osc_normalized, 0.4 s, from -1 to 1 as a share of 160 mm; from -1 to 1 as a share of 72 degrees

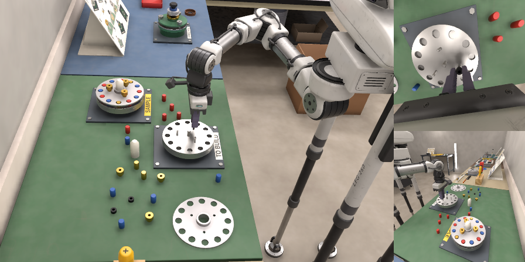R 615 -55 943, 1 0 -100, 1 -100 0, 14. Base. Camera 743 895 1729, -11 -75 -65, -99 7 8

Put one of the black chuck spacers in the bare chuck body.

[0.000, -0.001, -0.063, 0.000, 0.000, 0.000, 1.00, 0.000, 0.000, 0.000]
